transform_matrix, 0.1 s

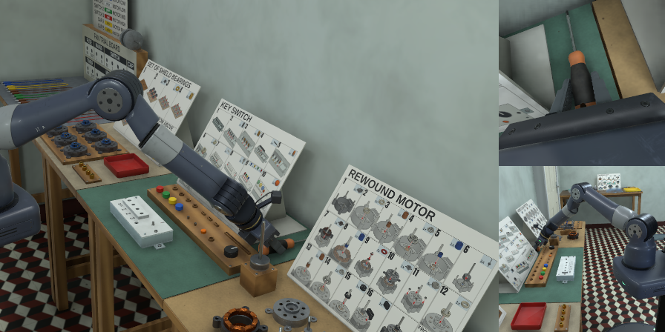R 552 -530 18, 64 -18 -75, -27 -96 1, 33. Base. Camera -454 -1259 747, 71 59 -38, 66 -75 8
matrix: 0.721 -0.267 0.640 0.552 -0.196 -0.964 -0.182 -0.530 0.665 0.006 -0.747 0.018; gripper: 0.033
base: 0.000 0.000 0.000

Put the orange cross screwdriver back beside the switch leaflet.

matrix: 0.722 -0.267 0.638 0.552 -0.196 -0.964 -0.180 -0.530 0.663 0.005 -0.748 0.017; gripper: 0.000
